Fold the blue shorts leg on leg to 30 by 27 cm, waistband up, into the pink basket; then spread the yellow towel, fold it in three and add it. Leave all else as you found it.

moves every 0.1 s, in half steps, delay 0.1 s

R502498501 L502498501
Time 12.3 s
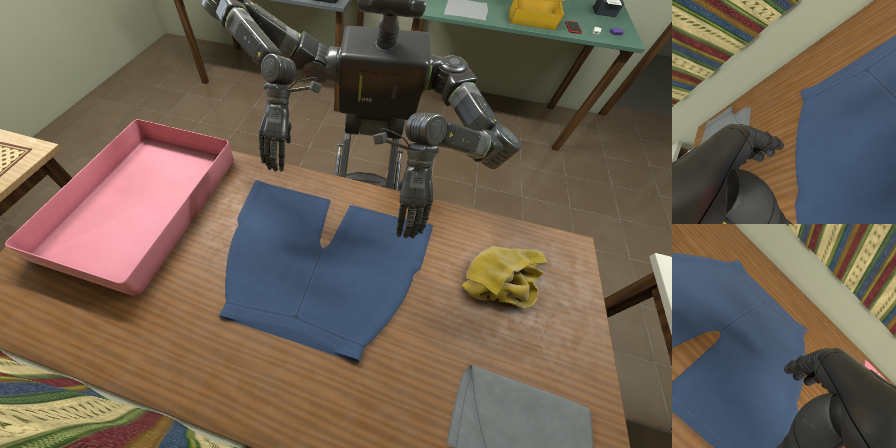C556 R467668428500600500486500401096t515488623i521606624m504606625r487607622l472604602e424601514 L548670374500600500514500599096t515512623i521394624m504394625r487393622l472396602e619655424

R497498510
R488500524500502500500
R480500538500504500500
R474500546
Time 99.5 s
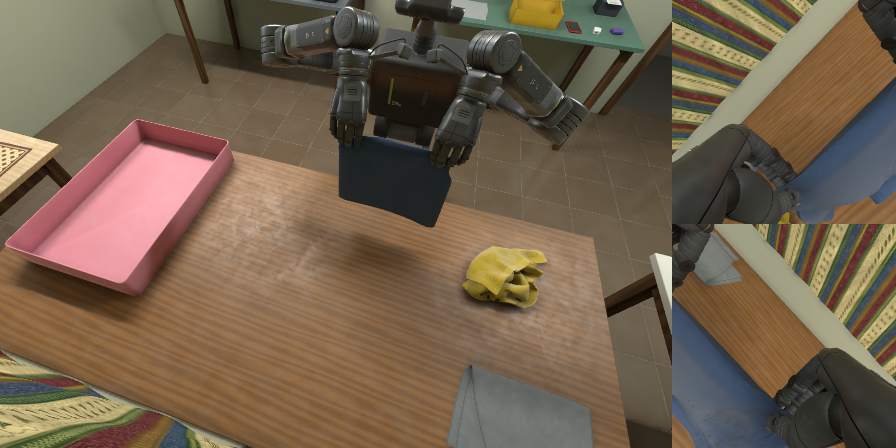C556 R515628398501600507491507401002t517534625i521552626m503551626r487548622l473549609e467612470 L562628383503600507548492587004t517464625i522445627m506446628r488453622l472451609e637622412

hold
hold
hold
hold
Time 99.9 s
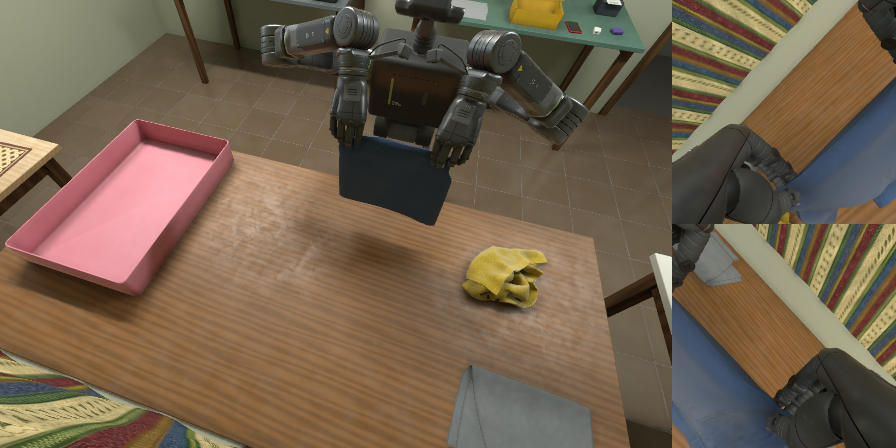C556 R515628398501600507491507401002t517534625i521552626m503551626r487548622l473549609e467612470 L562628383503600507548492587004t517464625i522445627m506446628r488453622l472451609e637622412

B500499500
B500495500
B500489500
B500482500
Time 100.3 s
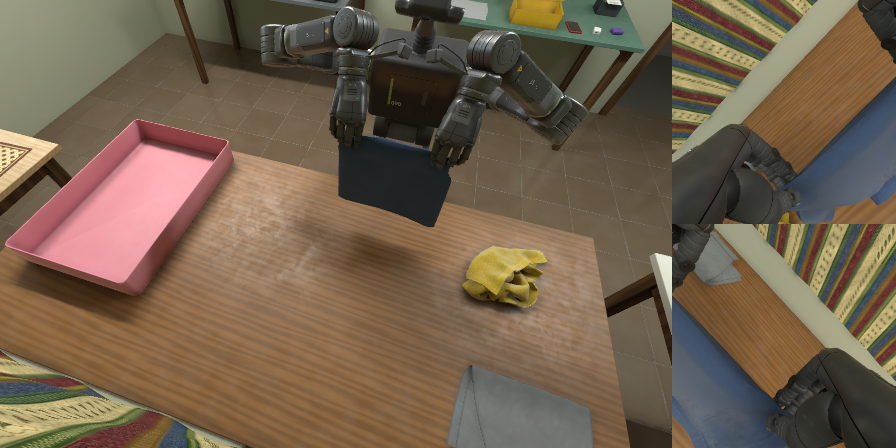C556 R514628398500600507491507401002t517534625i521552626m503551626r487548622l473549609e465612471 L561628383503600507548493587004t517464625i522445627m506446628r488453622l472451609e636622412

B499477500
L493496505498500499500 B499472499
B499467499
B500462499
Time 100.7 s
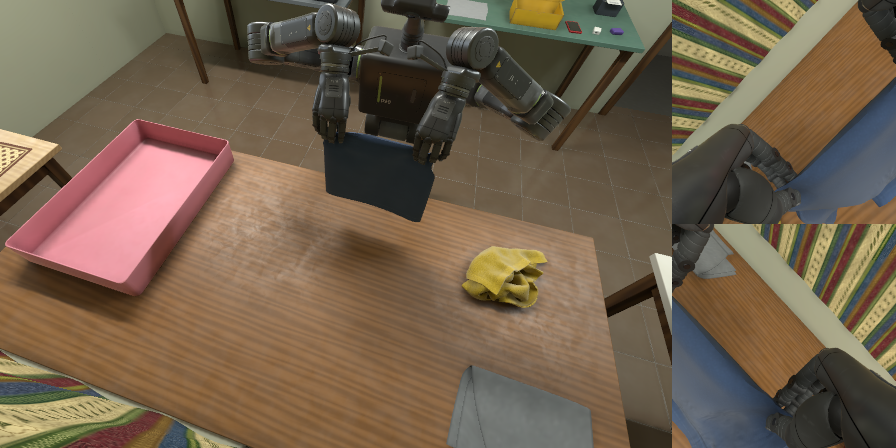C556 R502628402501600507491507401002t517534625i521552626m503551626r487548622l473549609e454612475 L549628387504600506549493587004t517464625i522445627m506446628r488453622l472451609e624621416

B500457500
B499453500
B499449499
R499496504 L501496506 B499444499
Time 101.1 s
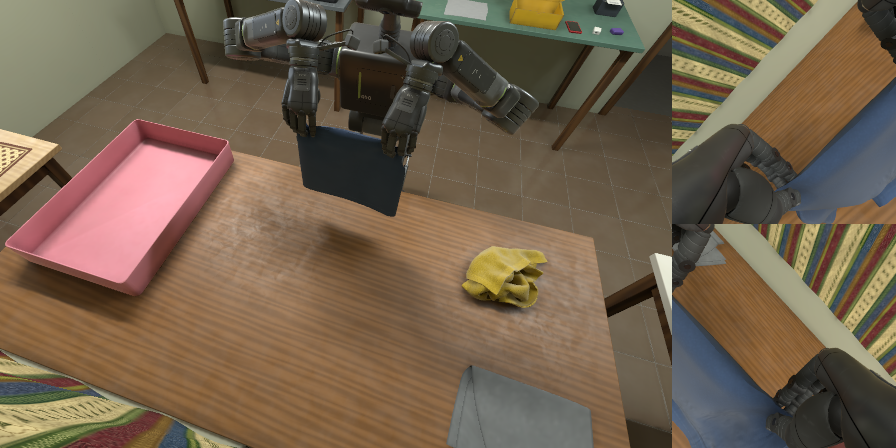C556 R486629407501600507491507401002t517534625i522552626m503551626r487548622l473549609e441612479 L534628392504600507548493587004t517464625i522445627m506446628r488453622l472451609e611621420

B499440499
B499438499
B499436499
B499432499
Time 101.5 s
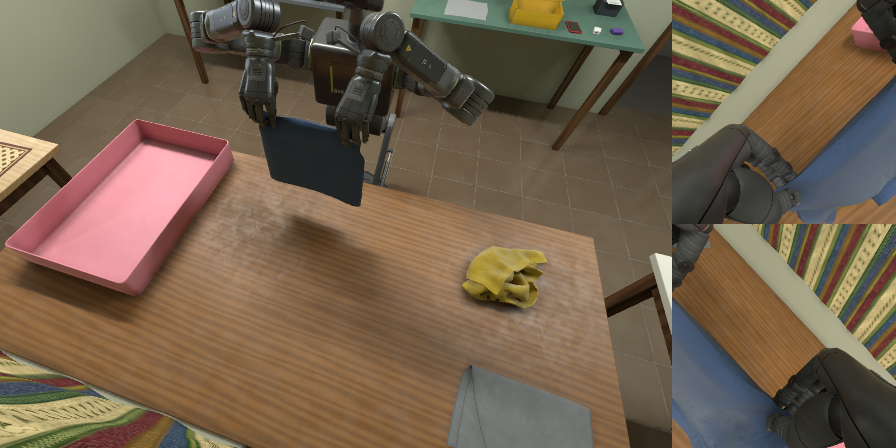C556 R458628417501600507491507401002t517534625i521552626m503551626r487548622l473549609e410612489 L505628402504600506549493587004t517464625i522445627m506446628r488453622l472451609e580622430

B499431499
B499429499
B499428499
B499426499
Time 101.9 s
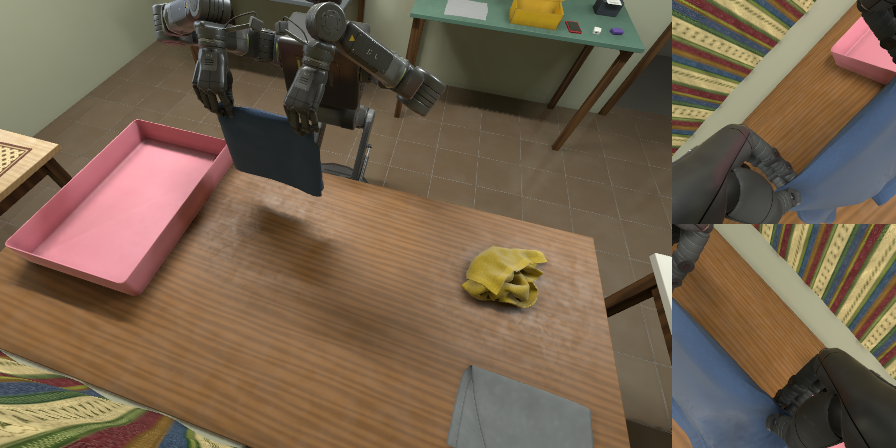C556 R429628426501600507490507401002t517534625i522552626m503551626r487548622l473549609e381612499 L476628411504600506549493587004t517464625i522445627m506446628r488453622l472451609e552622439

B499427499
B498427499
B498429499
B499429499
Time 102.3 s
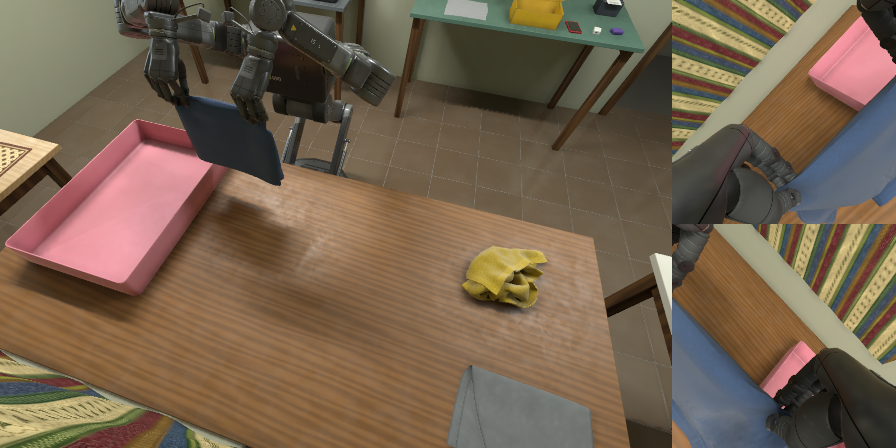C556 R399628437501600507490507401002t517534625i522552626m503551626r487548622l473549609e352612510 L446628421504600506549493587004t517464625i522445627m506446628r488453622l472451609e522622449

B499430499
B499432499
B499434499
B499437499
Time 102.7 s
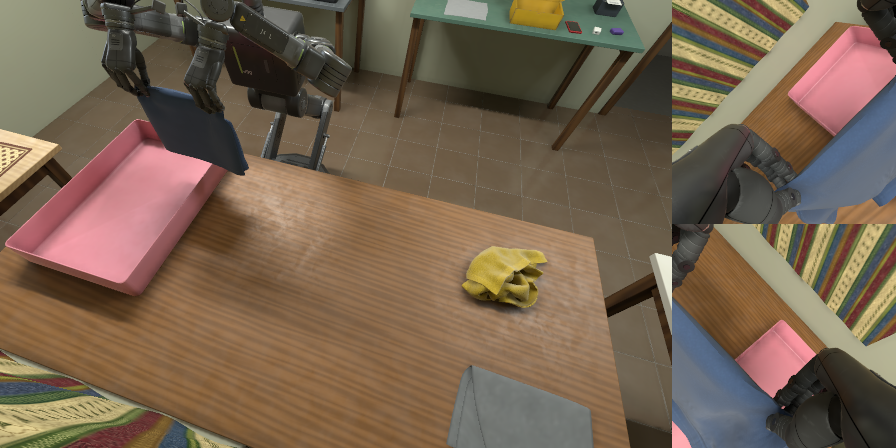C556 R371628446501600507490507401002t517534625i522552626m503551626r487548622l473549609e324612519 L418628431504600506550493587004t517464625i522445627m506446628r488453622l472451609e494622458

B499440499
B499445500
B499448500
B499452499
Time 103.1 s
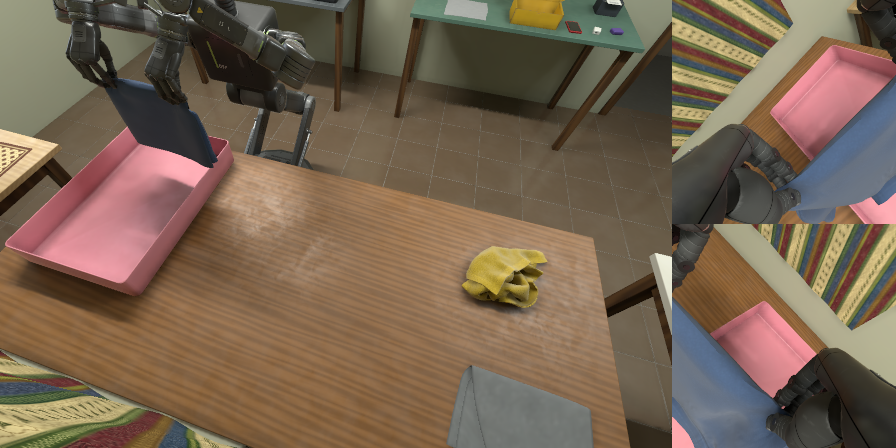C556 R350628453501600507490507401002t517534625i522552626m503551626r487548622l473549609e306612525 L397628438504600506550493587004t517464625i522445627m506446628r488453622l472451609e476622465

B499456499
B500461499
B500467500
B500472500
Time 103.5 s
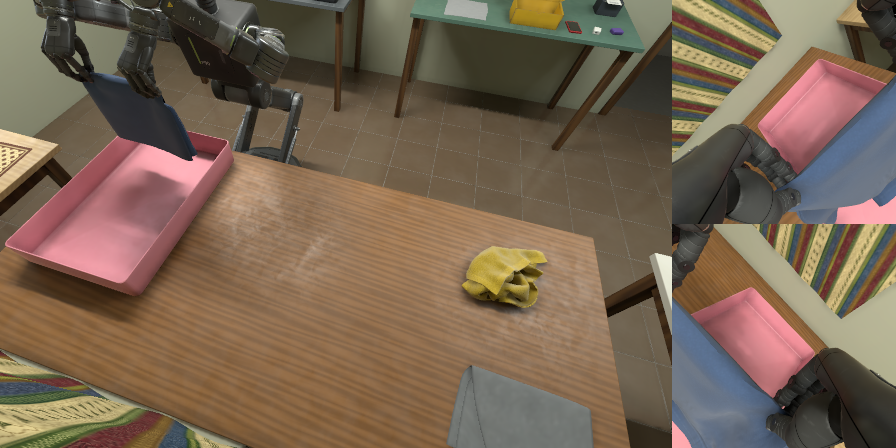C556 R331628460501600507489507401002t517534625i522552626m503551626r487548622l473549609e285612533 L378628444504600506550493586004t517464625i522445627m506446628r488453622l472451609e454622472

B499477500
B499482499
B500488500
B500494500
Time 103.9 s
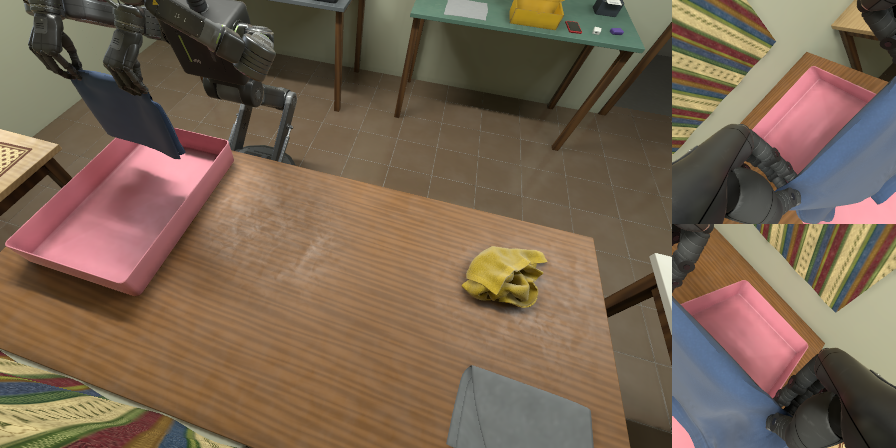C556 R324628463501600507489507401002t517534625i522552626m503551626r487548622l473549609e277611536 L371628447504600506550493586004t517464625i522445627m506446628r488453622l472451609e447622474

hold
hold
hold
hold
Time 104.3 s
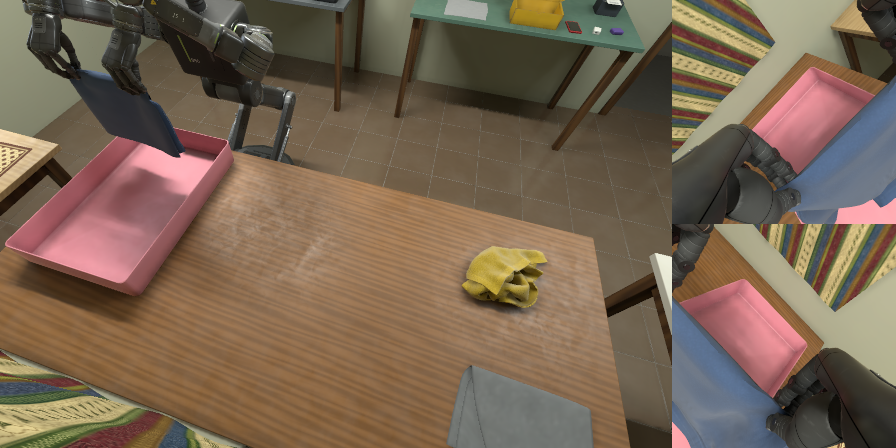C556 R324628463501600507489507401002t517534625i522552626m503551626r487548622l473549609e277612536 L371628447504600506550493586004t517464625i522445627m506446628r488453622l472451609e447622475

hold
hold
R500498503
hold
